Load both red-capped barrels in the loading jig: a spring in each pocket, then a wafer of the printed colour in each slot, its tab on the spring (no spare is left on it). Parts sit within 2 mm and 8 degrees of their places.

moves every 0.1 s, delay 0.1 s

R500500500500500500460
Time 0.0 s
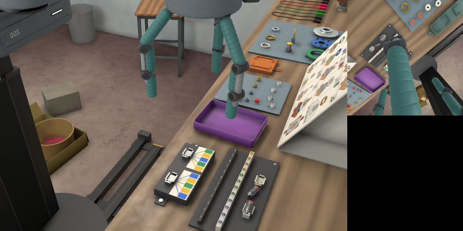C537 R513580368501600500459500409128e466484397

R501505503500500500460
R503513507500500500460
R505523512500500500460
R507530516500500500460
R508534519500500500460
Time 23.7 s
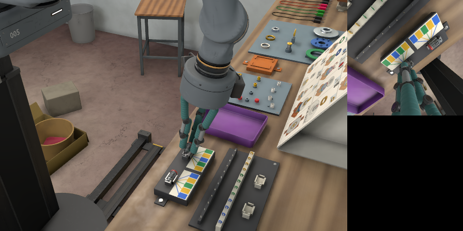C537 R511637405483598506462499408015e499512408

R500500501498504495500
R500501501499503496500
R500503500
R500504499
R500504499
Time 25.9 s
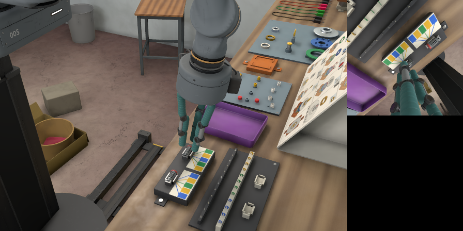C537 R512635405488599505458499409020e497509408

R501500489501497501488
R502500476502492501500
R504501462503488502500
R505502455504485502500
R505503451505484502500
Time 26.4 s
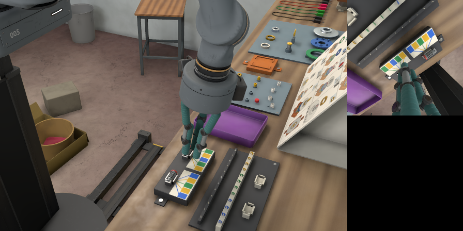C537 R513636396486599506468501405010e496512401

R505504451505484502500
R505505451505484502500
R505506452504484502500
R505506459503486501500
R504506468503489500500
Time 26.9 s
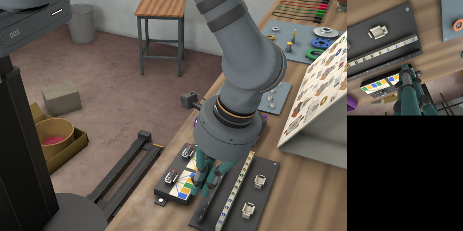C537 R516638370478597510497509400007e494527384

R503504481502493500500
R502502490
R502502497
R501504499
hold
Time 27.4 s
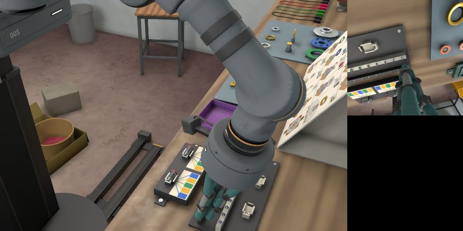C537 R518640360476597511508513401007e493537378

R501502500
hold
hold
hold
R500502500
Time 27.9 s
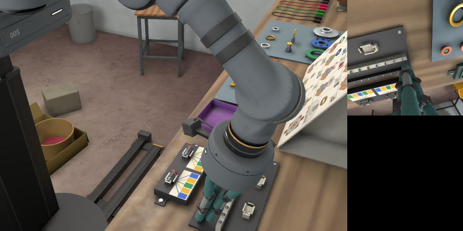C537 R518641360477597510508512401007e493538379

R500504500
R500505500
R500505500
hold
hold
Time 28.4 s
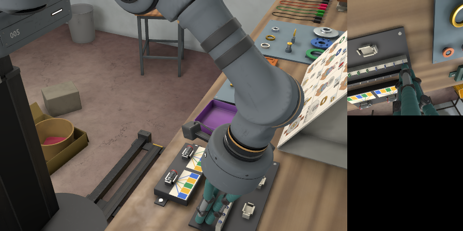C537 R518643360477597510508513401007e493539379

hold
R500499500
hold
R500500500
R500502500
hold
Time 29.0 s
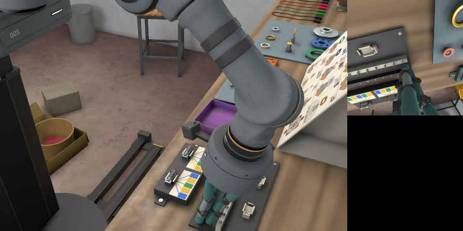C537 R518643360477597510508512401007e493539379

hold
R500501500500499500493
hold
R500500500500500500500
hold
hold
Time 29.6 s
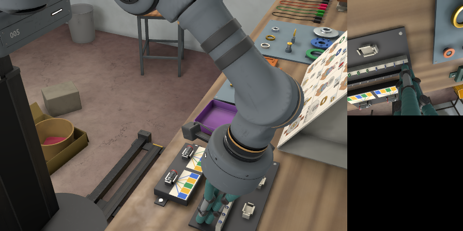C537 R518643360477597510508513401003e493539379

hold
hold
hold
hold
hold
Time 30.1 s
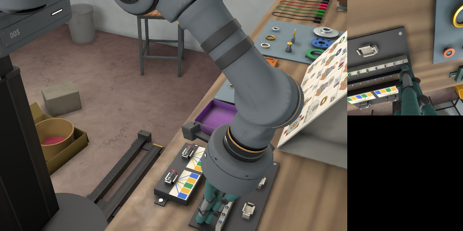C537 R518643360477597511508513401002e493539379

R500495499
R498490502
R490488516501500499500
R481487532503500499500
R475488542504500498500
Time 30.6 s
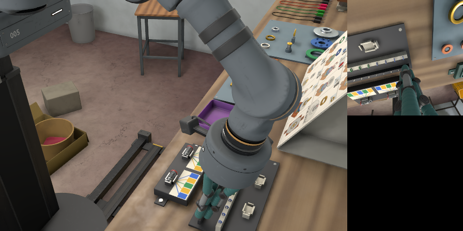C537 R516640362477597511508513401002e493533379

R472491547504500499500
R476495537504500500500
R486499521
R494503508
R498505503
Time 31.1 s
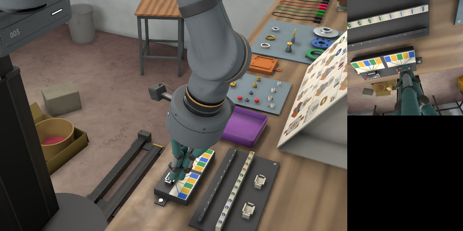C537 R504636381480597516509518402002e490516385

R500505501
R500503500
hold
hold
R499502500
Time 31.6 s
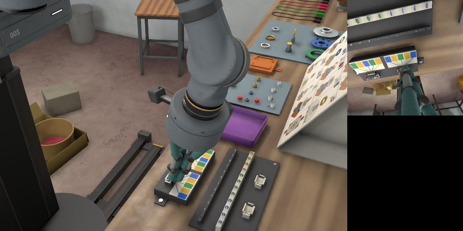C537 R504638381479596516509518402002e491517385

R498504501
R498504501
hold
hold
hold
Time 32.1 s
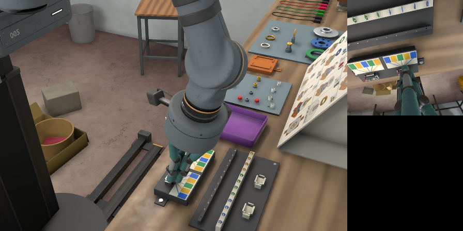C537 R503639382479596516509518402002e491518385

R500500500500500499510
hold
hold
hold
hold
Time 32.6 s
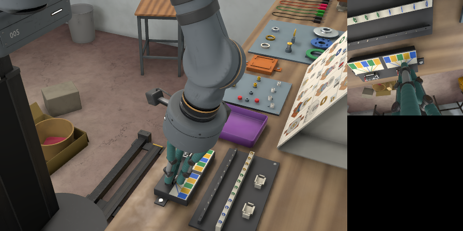C537 R503639381480597516509518402016e491517385

R500501501500500500492
R500500500
R500500500
hold
hold
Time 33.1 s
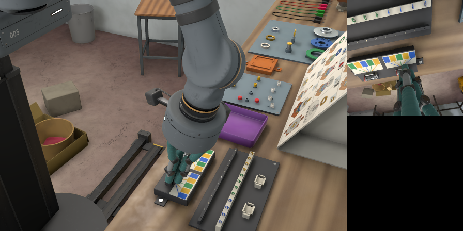C537 R503639381480597516509518402006e491517384

R501497502
R503494499
R514496486499500501500
R526501471497500502500
R532506464497500502500
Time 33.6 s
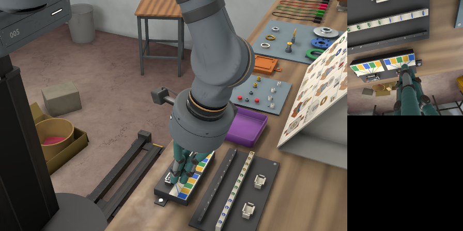C537 R507637378479597515509517402006e491518384

R532510464497500502500
R523509473497500501500
R513506485
R506505494498500499500
R503506498
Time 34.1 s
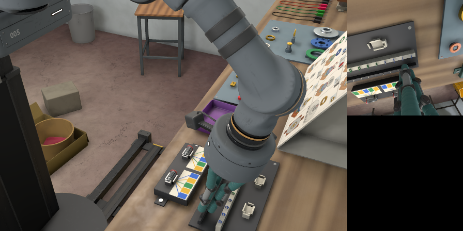C537 R519641365476597511508514401006e495536381

R501506500
R501504500
R500502500
hold
hold
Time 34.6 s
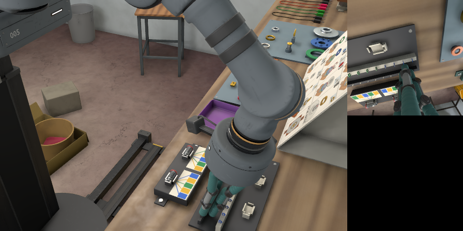C537 R520643364477597510508513401006e495538381

R501499499
hold
R500500500
R499502501
hold
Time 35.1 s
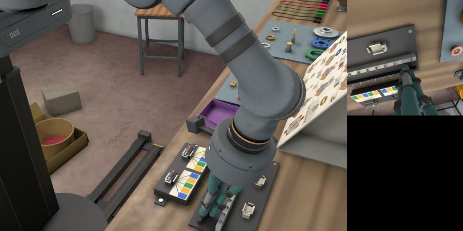C537 R520643364477597510508513401006e495538381

hold
hold
hold
R500501500500500500495
hold
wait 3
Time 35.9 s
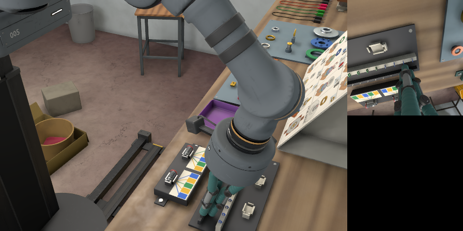C537 R520643365477597511508513401003e495538381

hold
hold
hold
hold
hold
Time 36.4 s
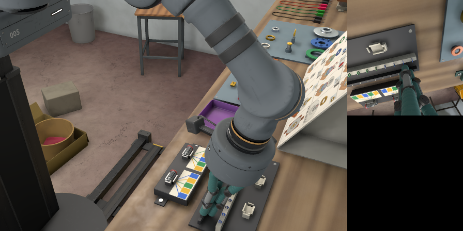C537 R520643364477597510508513401002e495538381

R500496500
R498491502
R488486515502500499500
R475486530503500499500
R467488539504500499500
R467492539505500499500
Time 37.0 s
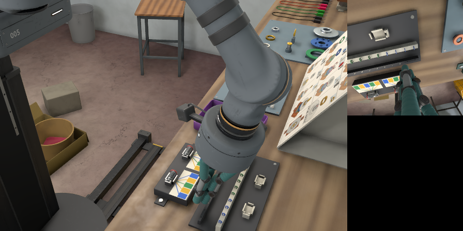C537 R515638370479597512509514401002e493526383

R476496527
R487500514
R495503505
R499505502
R500505500
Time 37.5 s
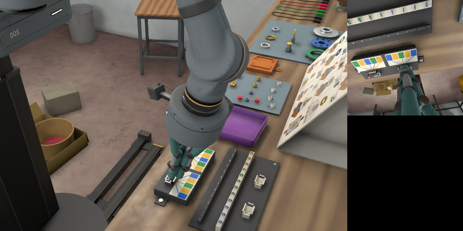C537 R504637382480597516509518402002e491516386

hold
hold
hold
R499502500
R499504501
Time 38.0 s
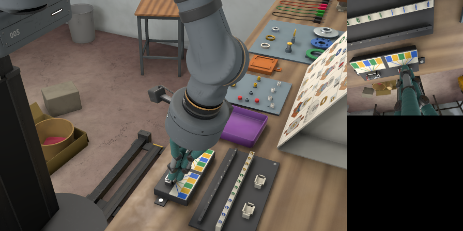C537 R504638382480597516509518402002e491517385

R499503501
hold
hold
hold
hold
R500500500501500500510
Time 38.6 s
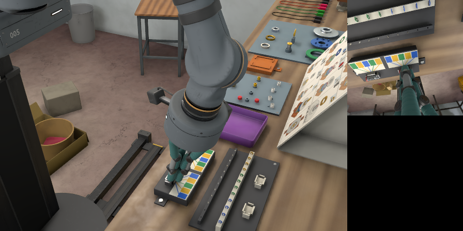C537 R504639382479597516509518402002e491518385

hold
R499500500500500500503
hold
hold
hold
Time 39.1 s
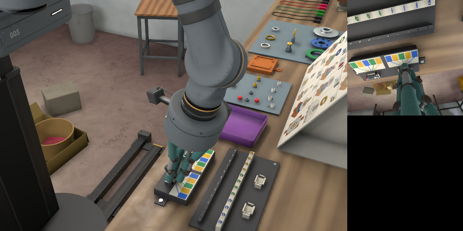C537 R503639382479596517509519402007e491518385

hold
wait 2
R500497500
R501493499
R506494496498500500500
R511496493497500501500
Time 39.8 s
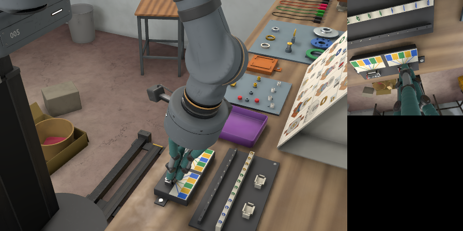C537 R504637382479596516509519402007e491517385

R515497492496500502500
R515498492496500502500
R510499495497500502500
R505499497
hold
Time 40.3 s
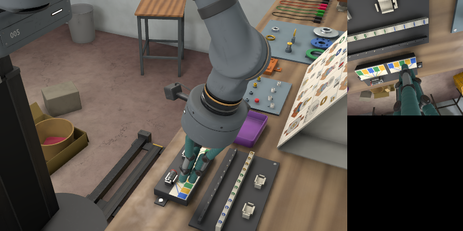C537 R510636379477597511508513401007e493519388

hold
hold
R509502491
R519505482
R524510477
R523513478
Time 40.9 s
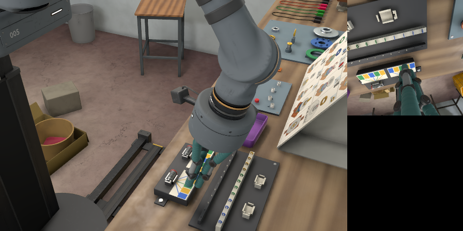C537 R514636375477597511508513401007e495524386

R516511485
R508507492
R503505497
R502506499
R501506500
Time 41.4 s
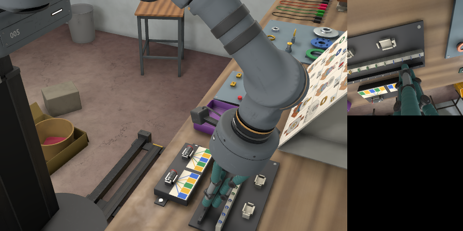C537 R521642369476597511508513401007e496537384

R501504500
hold
hold
hold
hold
R501500500
